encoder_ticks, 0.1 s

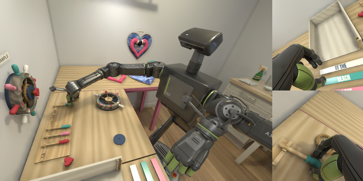R joints 78 41 -89 59 50 -94 128, 589 -457 22, 17 -5 -98, -25 -97 1, 28, tips 15 26 124, 23 68 126, 6 69 125, -10 40 66, -22 39 60. L joints 110 71 -86 132 78 -85 62, 404 248 231, 0 0 -100, -100 0 0, 28, tips 15 -25 124, 23 -69 125, 6 -68 125, -10 -40 66, -21 -39 60. Torso joints 375. Base. Camera 670 312 609, -56 -65 -52, -81 57 15
2941,2519,1041,2724,2614,974,3504,28,15,26,124,23,68,126,6,69,125,-10,40,66,-22,39,60,3303,2851,1070,3554,2934,1081,2755,28,15,-25,124,23,-69,125,6,-68,125,-10,-40,66,-21,-39,60,375,0,0,2048

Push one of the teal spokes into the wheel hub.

2938,2516,1041,2721,2613,977,3505,28,15,25,124,24,69,126,6,70,126,-10,41,66,-21,39,60,3303,2850,1070,3553,2934,1081,2755,28,15,-26,124,24,-69,125,6,-68,125,-10,-40,66,-21,-39,60,375,0,0,2048
